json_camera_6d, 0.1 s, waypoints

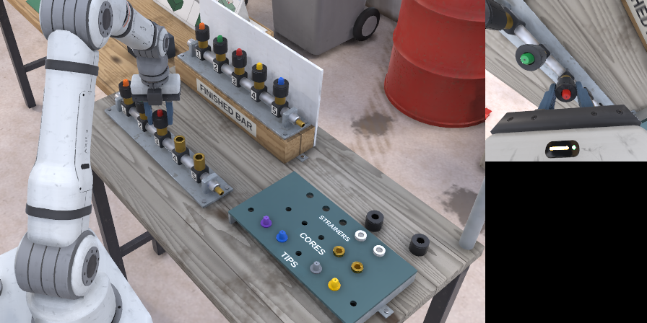R -202 -105 1467, 1 72 70, 100 -2 1, 37. Base. Camera 1048, -1 -72 -70
{"arm": {"position": [-0.202, -0.105, 1.467], "rotation": [-0.018, -0.698, 0.716, 1.000, -0.018, 0.008], "gripper": 0.037}, "base": [0.000, 0.000, 0.000]}

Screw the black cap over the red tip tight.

{"arm": {"position": [-0.202, -0.105, 1.467], "rotation": [-0.030, -0.698, 0.715, 1.000, -0.023, 0.019], "gripper": 0.046}, "base": [0.001, 0.000, 0.000]}
